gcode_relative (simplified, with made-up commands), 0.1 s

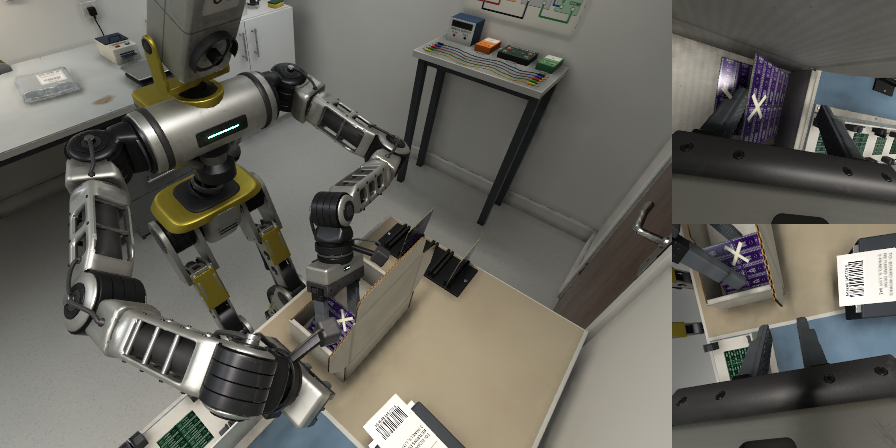R 578 -175 156, -3 47 -88, 100 6 0, 30. L 513 -52 93, 43 -31 -84, 7 -92 38, 80. Base. Camera 748 -314 707, -48 50 -72, 70 71 3

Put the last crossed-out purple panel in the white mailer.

T2 G91 G1 X0.4 Y3.9 Z-7.2 A0.0 B0.0 C0.0 S79.8
